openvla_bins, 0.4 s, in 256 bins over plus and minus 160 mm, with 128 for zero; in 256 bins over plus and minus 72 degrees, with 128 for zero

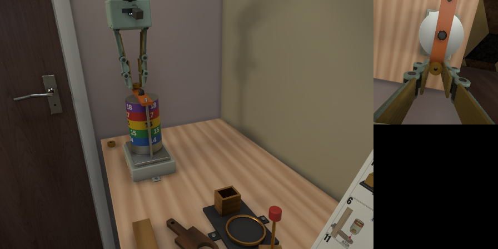R -168 -145 870, 3 92 39, -91 19 -37, 28. Camera 1273, -3 -92 -39

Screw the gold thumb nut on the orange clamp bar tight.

128 128 128 129 164 143 30
